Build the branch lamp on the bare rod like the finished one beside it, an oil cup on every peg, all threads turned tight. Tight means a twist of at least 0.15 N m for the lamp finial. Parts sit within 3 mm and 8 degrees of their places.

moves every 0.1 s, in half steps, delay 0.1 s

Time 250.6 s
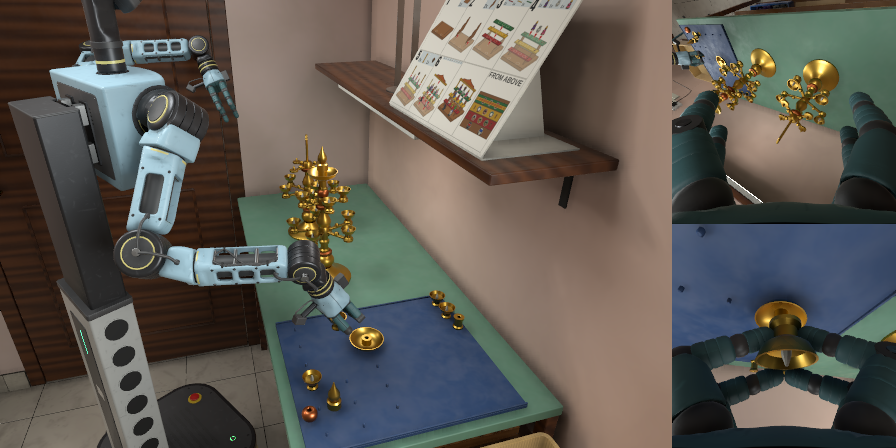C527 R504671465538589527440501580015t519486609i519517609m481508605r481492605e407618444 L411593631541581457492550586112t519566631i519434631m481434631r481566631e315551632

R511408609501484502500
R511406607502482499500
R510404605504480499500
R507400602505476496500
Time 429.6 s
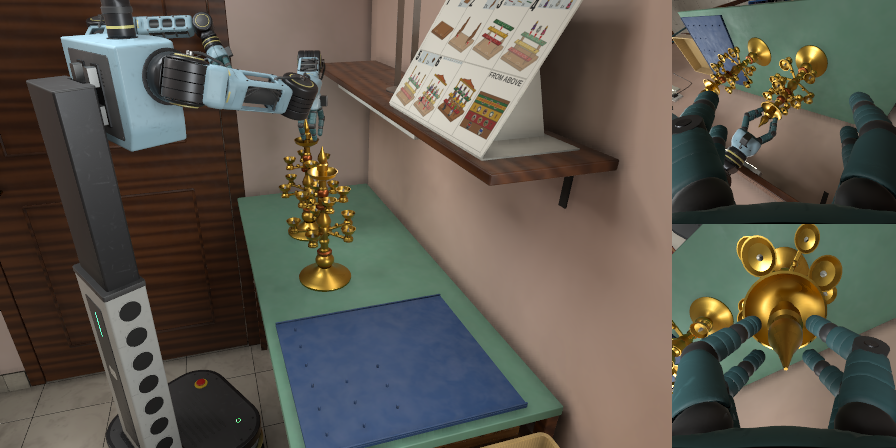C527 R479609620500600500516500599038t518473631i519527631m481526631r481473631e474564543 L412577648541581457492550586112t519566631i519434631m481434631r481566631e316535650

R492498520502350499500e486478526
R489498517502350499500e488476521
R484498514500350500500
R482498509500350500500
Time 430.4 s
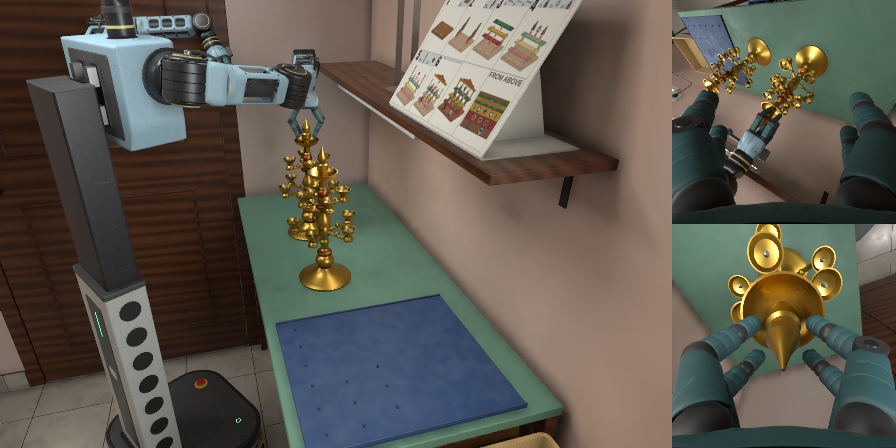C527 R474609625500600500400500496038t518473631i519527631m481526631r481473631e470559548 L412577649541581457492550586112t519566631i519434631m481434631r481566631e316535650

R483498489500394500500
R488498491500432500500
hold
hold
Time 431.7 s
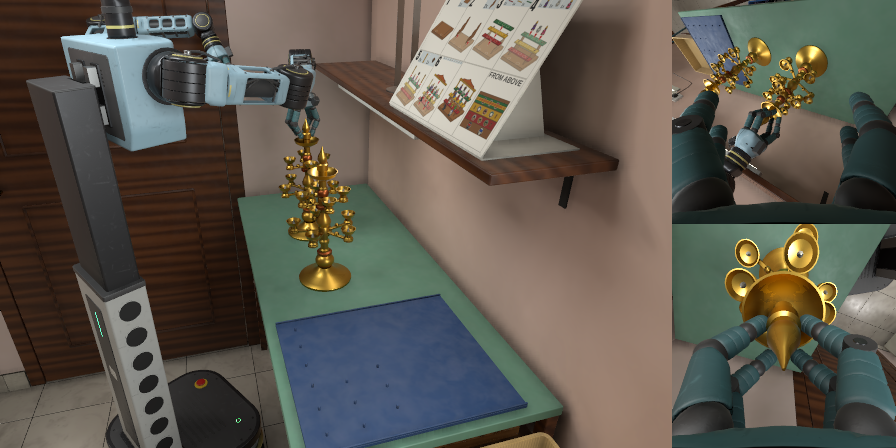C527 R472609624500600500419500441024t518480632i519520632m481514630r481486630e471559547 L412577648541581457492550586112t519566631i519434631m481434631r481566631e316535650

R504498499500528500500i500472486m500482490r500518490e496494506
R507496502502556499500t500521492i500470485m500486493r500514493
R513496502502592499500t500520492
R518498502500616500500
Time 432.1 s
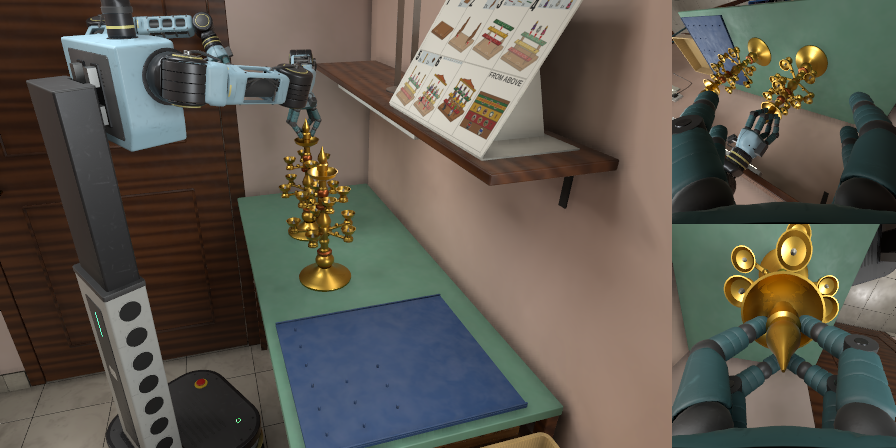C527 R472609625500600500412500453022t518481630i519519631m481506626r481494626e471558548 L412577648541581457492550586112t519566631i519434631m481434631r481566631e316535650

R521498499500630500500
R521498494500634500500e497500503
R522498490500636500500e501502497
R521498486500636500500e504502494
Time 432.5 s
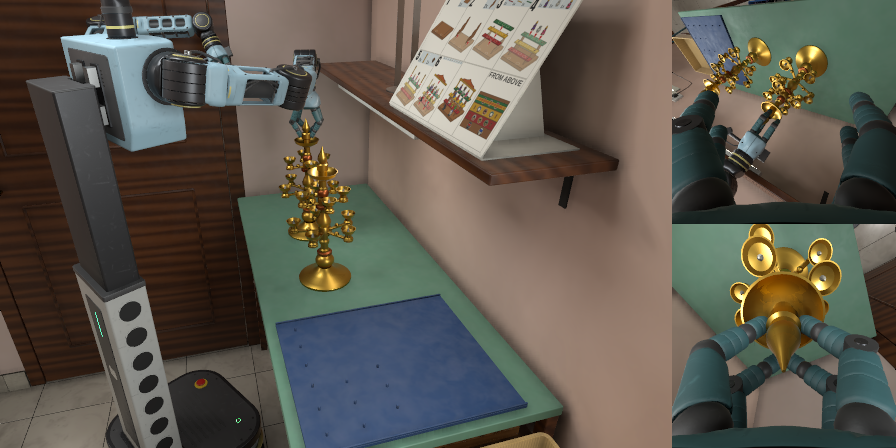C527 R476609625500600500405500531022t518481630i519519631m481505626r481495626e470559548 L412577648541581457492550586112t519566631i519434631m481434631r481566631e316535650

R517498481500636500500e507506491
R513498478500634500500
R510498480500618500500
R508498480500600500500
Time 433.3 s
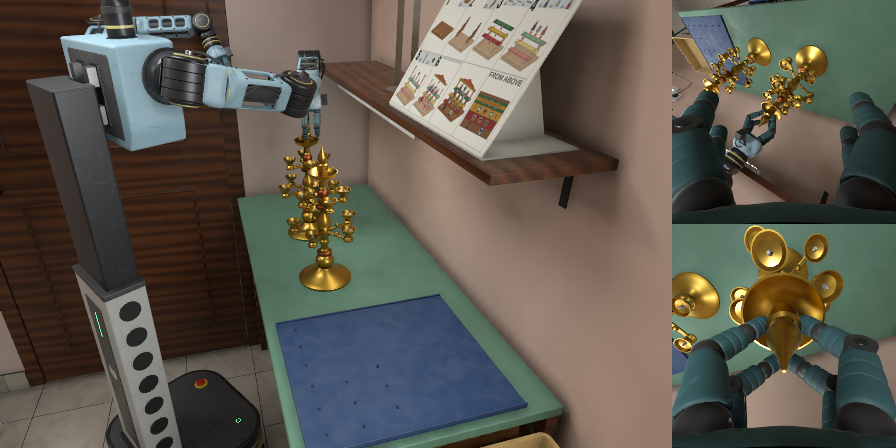C527 R479610620500600500506500600022t518481630i519519631m481505626r481495626e473563544 L412577649541581457492550586112t519566631i519434631m481434631r481566631e316535650

R498496484498568501500
R498498484501568502500
R496496484500568500500e504504492
R495496485500568500500
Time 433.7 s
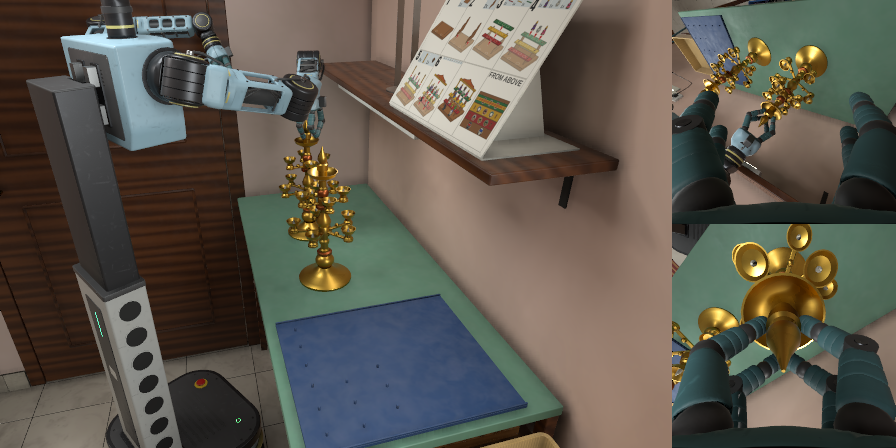C527 R479610619500600500545500590022t518481630i519519631m481505626r481495626e474565542 L412577649541581457492550586112t519566631i519434631m481434631r481566631e316535650

R495496485500570500500
R493498486501570502500
R493498486501570502500
R492498488501568502500
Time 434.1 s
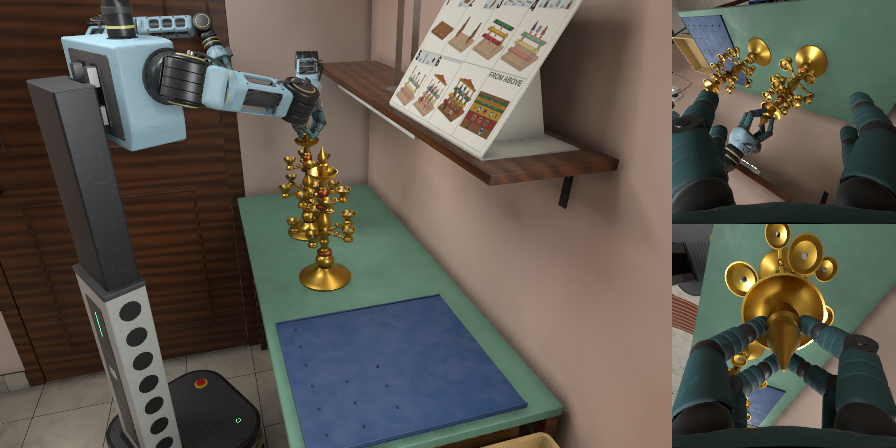C527 R477610617500600500577500564022t518481630i519519631m481505626r481495626e474566541 L412577649541581457492550586112t519566631i519434631m481434631r481566631e316535650

R492496488500568500500
R490496489500568500500
R490496491500570500500
R488496491500570500500e495504504
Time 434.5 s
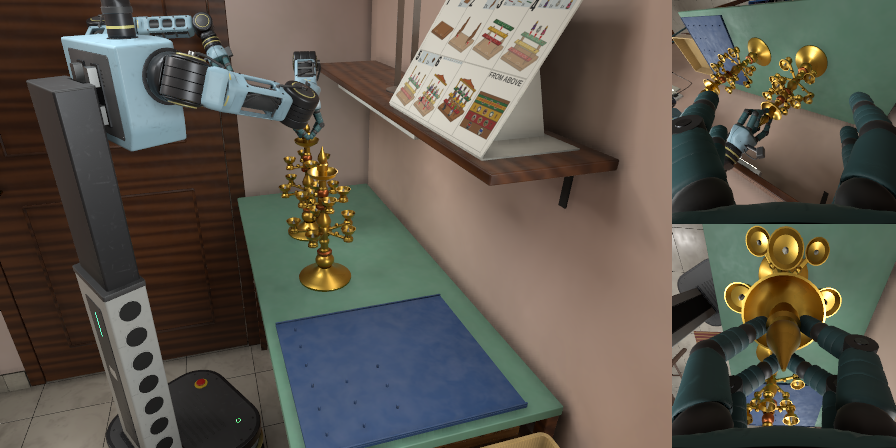C527 R476610616500600500596500529022t518481630i519519631m481505626r481495626e474569540 L412577649541581457492550586112t519566631i519434631m481434631r481566631e316535650

R488496491500570500500
R489496493501568502500
R490496495501568502500
R489496498501568502500
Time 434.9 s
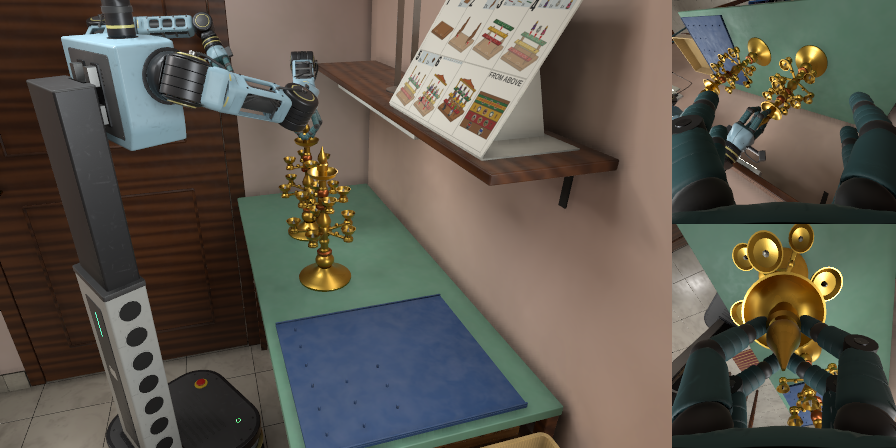C527 R474610616500600500599500488022t518481630i519519631m481505626r481495626e473570540 L412577649541581457492550586112t519566631i519434631m481434631r481566631e316535650

R489496498500570500500
R489496500500568500500
R491496499500556500500
R493496498500540500500
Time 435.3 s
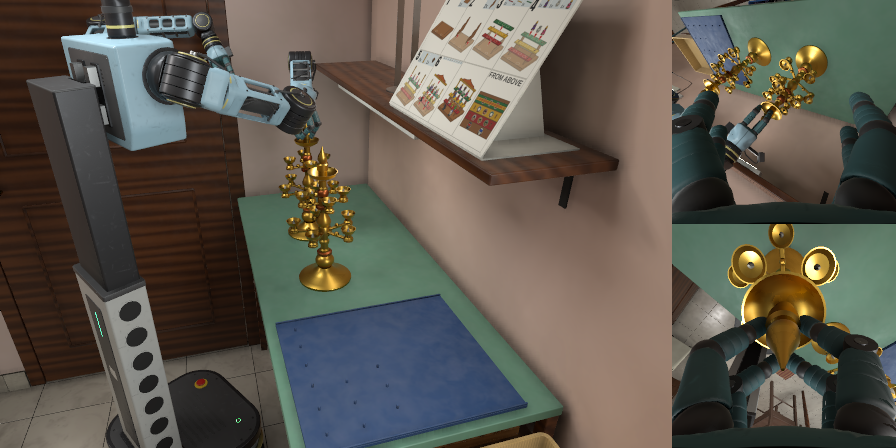C527 R472610617500600500587500451021t518481630i519518631m481505626r481495626e472572541 L412577649541581457492550586112t519566631i519434631m481434631r481566631e316535650

R495498498502528499500
R497498497502524499500
R497496497502524499500
R497496497500524500500
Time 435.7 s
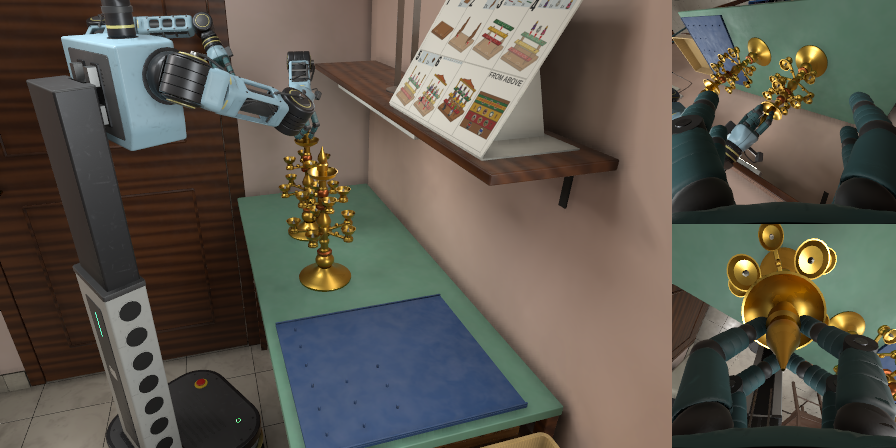C527 R471610617500600500577500436021t518481630i519518631m481505626r481495626e470573542 L412577649541581457492550586112t519566631i519434631m481434631r481566631e316535650

R497496499500524500500
R497496499500524500500e498494505
R497496497500524500500
R497496497500524500500
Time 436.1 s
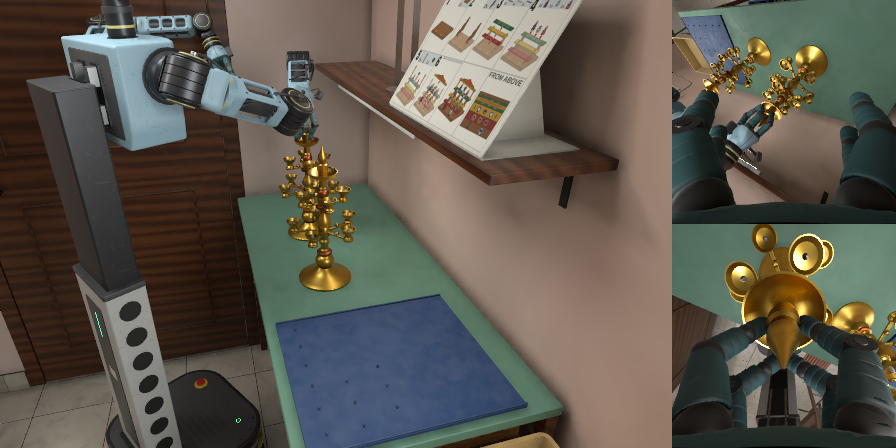C527 R471610617500600500568499426021t518481630i519518631m481505626r481495626e470573543 L412577648541581457492550586112t519566631i519434631m481434631r481566631e316535650

R497496499502524499500
R501498496500496500500
hold
Rt501519493i499470485
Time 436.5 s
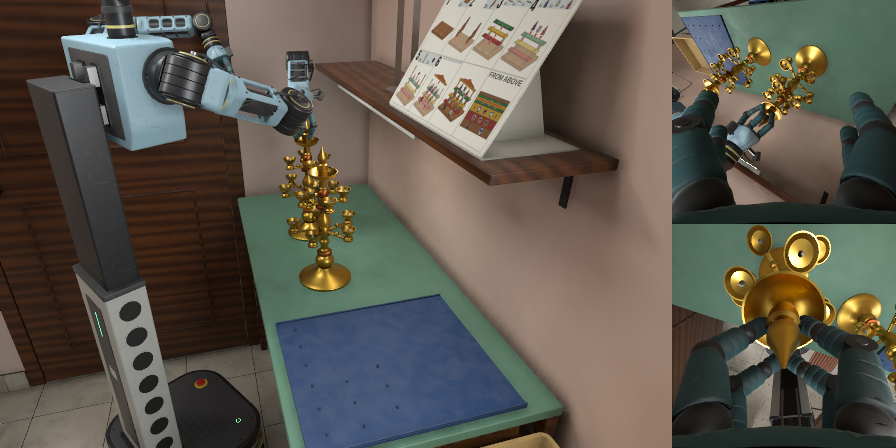C527 R471610618500600499563499422021t518481630i519518631m481505626r481495626e469573543 L412577648541581457492550586112t519566631i519434631m481434631r481566631e316535650

hold
hold
R499498496502508499500t501523491i499466481m500482490r500517490
R497498497502516499500t501526488i499461476m500478485r500522485
Rt501527487i499461475m500477484r500523484
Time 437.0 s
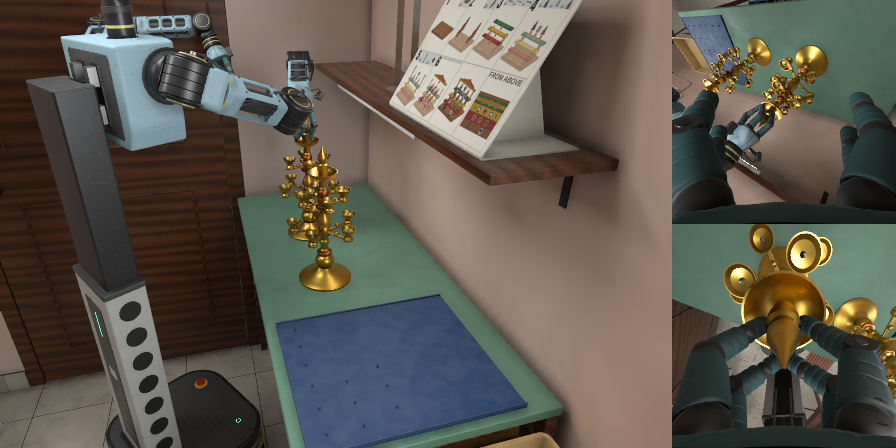C527 R471610618500600499565499424021t518481631i519518631m481505626r481495626e470573543 L412577648541581457492550586112t519566631i519434631m481434631r481566631e316535650

R499498496i499460474
Ri499460475
hold
R501498496500502500500
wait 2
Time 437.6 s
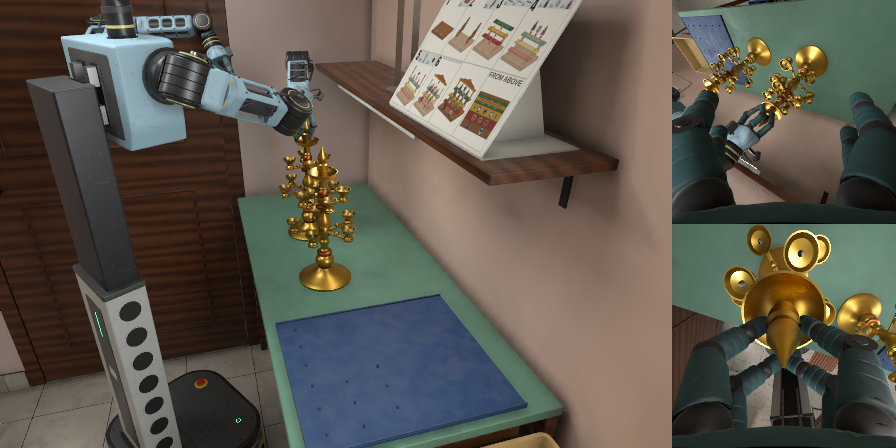C527 R471610618501600499560499420021t518481630i519518631m481505626r481495626e469573543 L412577648541581457492550586112t519566631i519434631m481434631r481566631e316535650

R499498498500514500500
R497498499500524500500i499461475
R497498499500524500500i499461475
Ri499461475
Ri499460475
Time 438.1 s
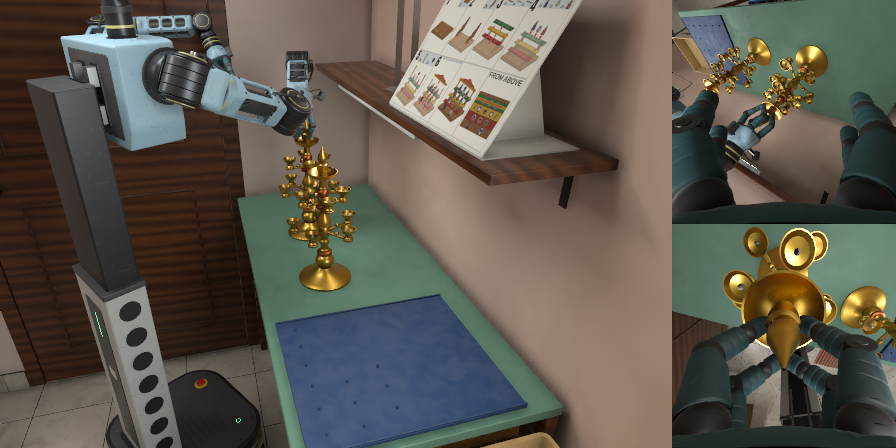C527 R470610618500600499553499415021t518481630i519518631m481505626r481495626e469574544 L412577648541581457492550586112t519566631i519434631m481434631r481566631e316535650

Ri499460475
Ri499460475
Rt500521491i499468483m500482489r500518489
Rt500507498i500488496m500494497r500506497
Rt500499500i500501500m500501500r500499500
R501498496500500500500t500497500i500503500m500503500r500497500
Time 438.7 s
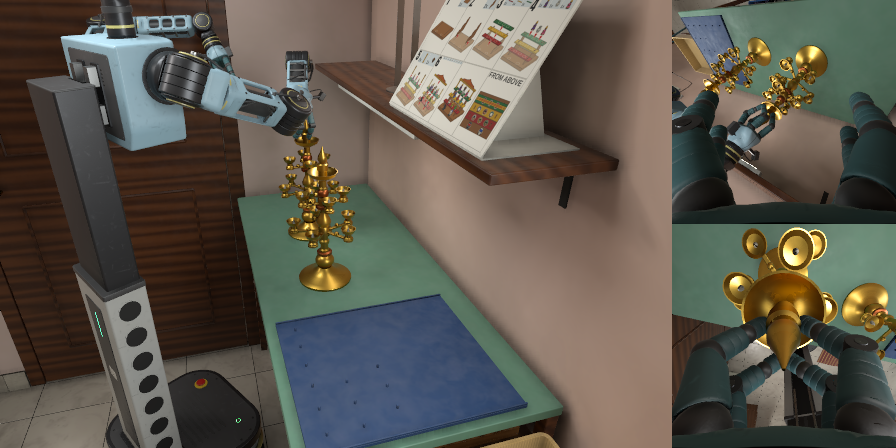C527 R470610618500600499551499414022t518480631i519519631m481505626r481494627e468574544 L412577648541581457492550586112t519566631i519434631m481434631r481566631e316535650

R501494496500498500500t500495500i500505500m500505500r500495500
R501482496501500502500t501485500i500515499m500520503r500480503
R499468496t501485500i500513500m500522504r500478504
R499448496502504499500t501492500i500509500m500520504r500480504
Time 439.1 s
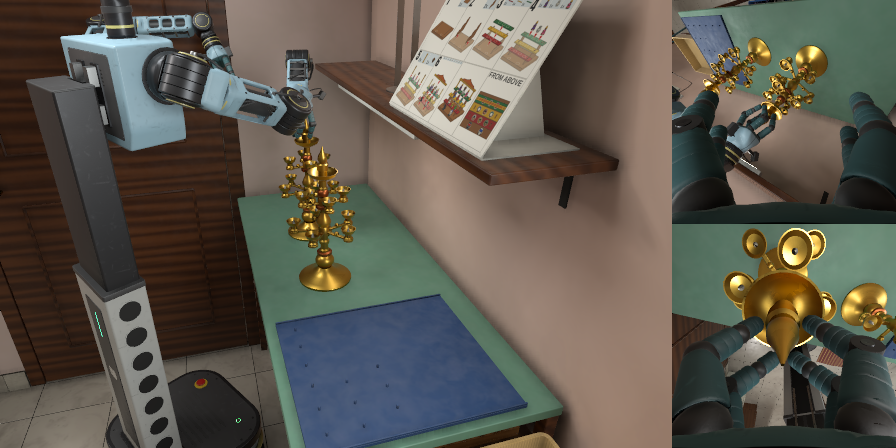C527 R470608618500600499551499414040t518471631i519527631m481515628r481484628e469573544 L412577648541581457492550586112t519566631i519434631m481434631r481566631e316535650

R500436494502502499500t500499500m500512502r500488502
R501430480506502500500m500507501e520474491
R503432461511500502500r500497500e540476464
R507444436520500503500r500498500e560488423
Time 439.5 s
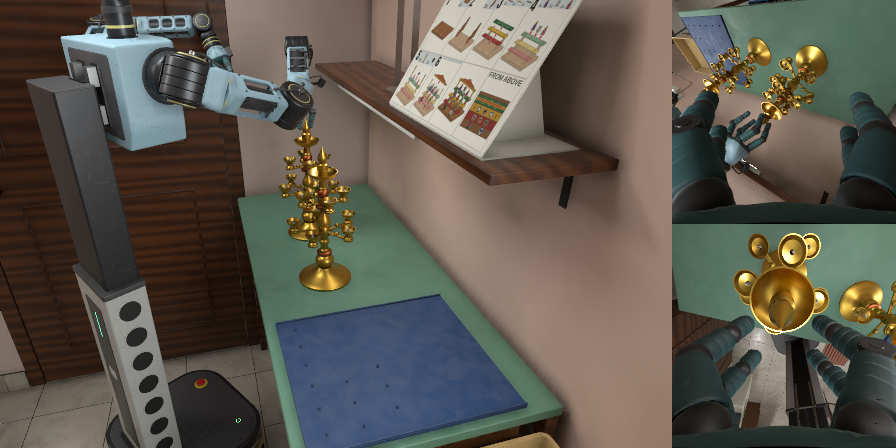C527 R470598617500600502550501413050t519466631i519533631m481531631r481469631e470570545 L412577649541581457492550586112t519566631i519434631m481434631r481566631e316535650

R510460416527500503500e570492392
R512476402531500504500e564502371
R509486399531500504500e551510363
R507494406529498504500e531520368
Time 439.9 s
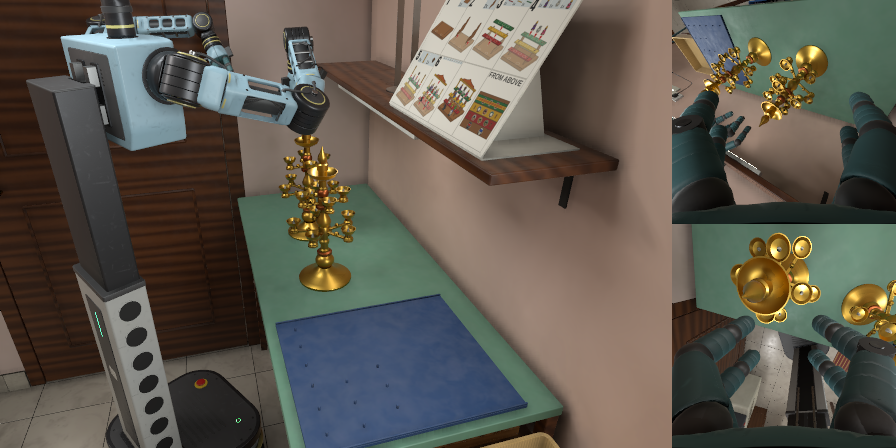C527 R472591606500599515550513415050t519467631i519533631m481532631r481468631e481568528 L412577648541581457492550586112t519566631i519434631m481434631r481566631e316535650

R506498415527500505500
R504502428523498505500
R504502441518500504500
R503502461
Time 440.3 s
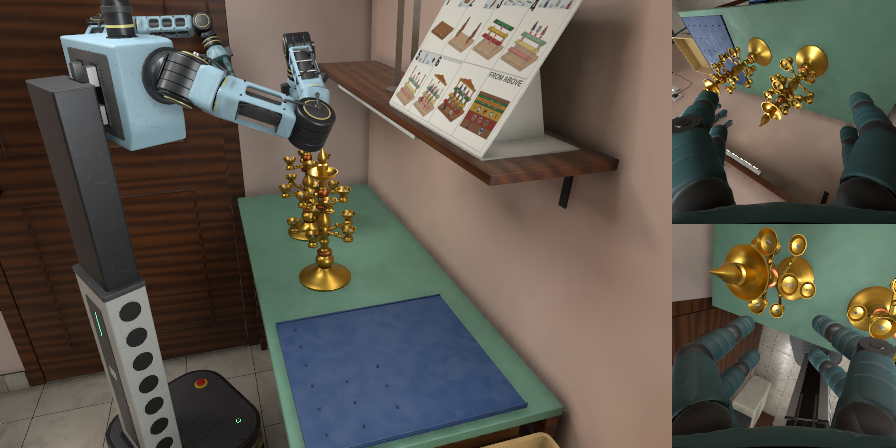C527 R473590591498594534550530419050t519467631i519533631m481532631r481467631e485572506 L412577648541581457492550586112t519566631i519434631m481434631r481566631e316534650

R501500480504500501500
hold
hold
hold
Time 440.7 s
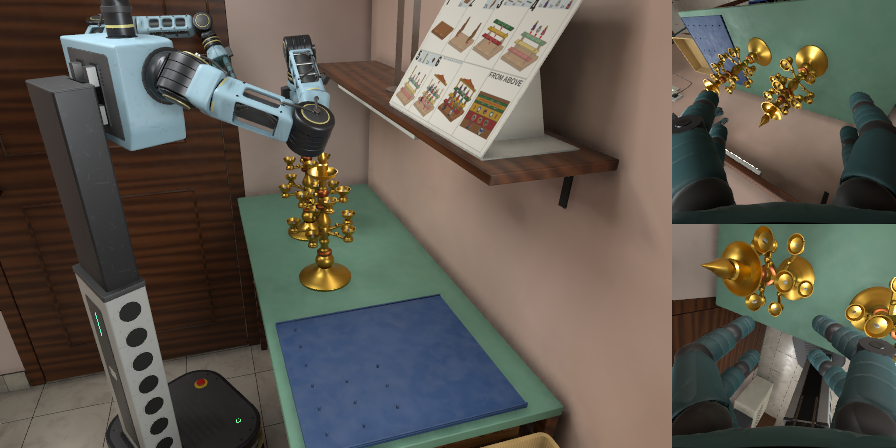C527 R473590587497593537550533420050t519467631i519533631m481532631r481467631e484572499 L412577648541581457492550586112t519566631i519434631m481434631r481566631e316534650

hold
hold
hold
hold
hold
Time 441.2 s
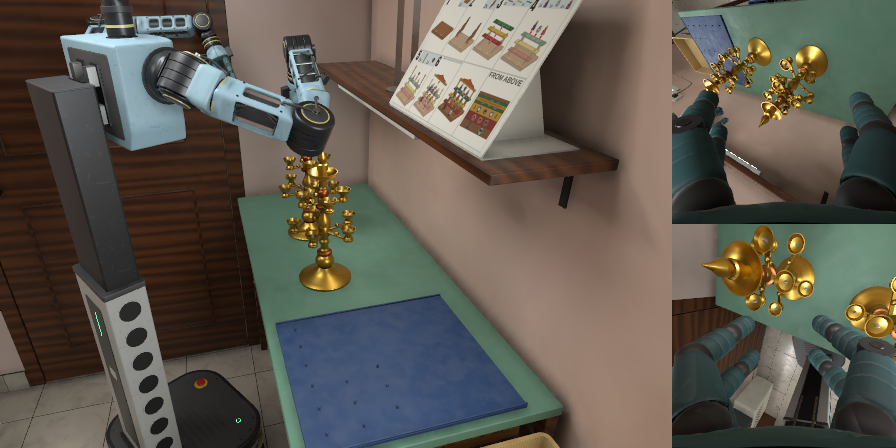C527 R473590588497593537550533420050t519467631i519533631m481532631r481467631e484572499 L412577648541581457492550586112t519566631i519434631m481434631r481566631e316534650

hold
hold
hold
hold
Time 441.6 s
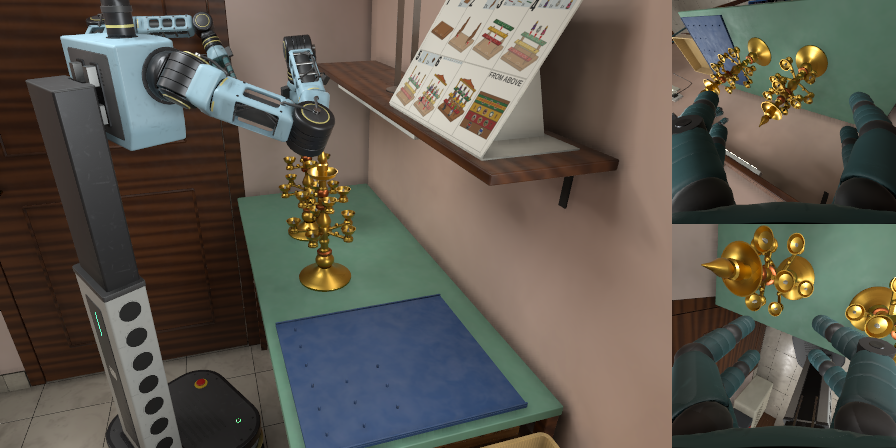C527 R473591588497593536550533420050t519467631i519533631m481532631r481467631e484572499 L412577648541581457492550586112t519566631i519434631m481434631r481566631e316534650

hold
hold
hold
hold
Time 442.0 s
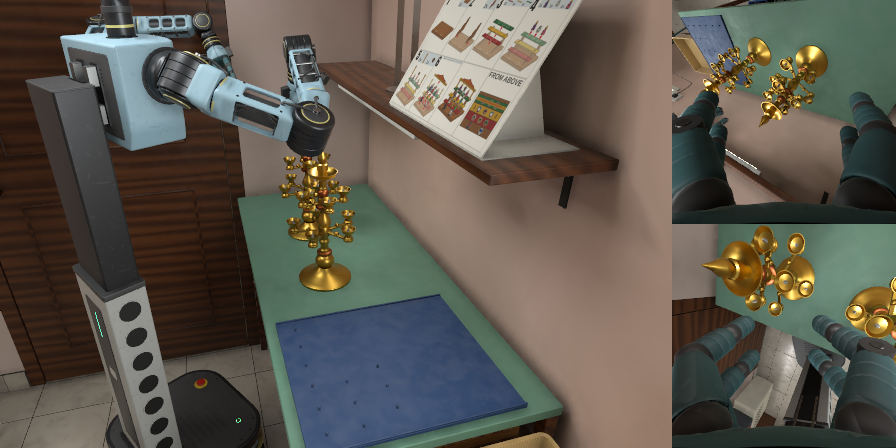C527 R473590588497593536550533420050t519467631i519533631m481532631r481467631e484572499 L412577648541581457492550586112t519566631i519434631m481434631r481566631e316534650

done
